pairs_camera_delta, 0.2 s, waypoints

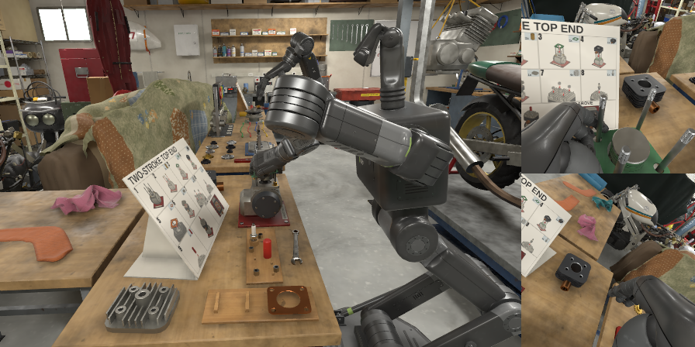R 55 -301 1234, 2 94 33, -100 1 4, 96, tips 15 -12 123, 21 106 124, 4 106 125, -13 107 122, -28 104 102. L 15 -6 1028, 2 48 88, 100 -5 1, 55, tips 16 2 125, 15 -92 127, 6 -44 65, -10 -42 58, -22 -41 53. Base. Camera 499, -2 -94 -33

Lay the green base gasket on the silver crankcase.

R: position x=+0 y=+0 z=+0 | L: position x=-1 y=+11 z=+4 rotation rx=+0.0 ry=-0.2 rz=+0.0 grip=-15 thumb thumb_x=-1 thumb_y=-7 thumb_z=+1 index index_x=+0 index_y=+0 index_z=-1 middle middle_x=+0 middle_y=+0 middle_z=+1 ring ring_x=+0 ring_y=+0 ring_z=+0 little little_x=+1 little_y=+0 little_z=+0 | base forward=+0 left=+0 turn_left=+0.0
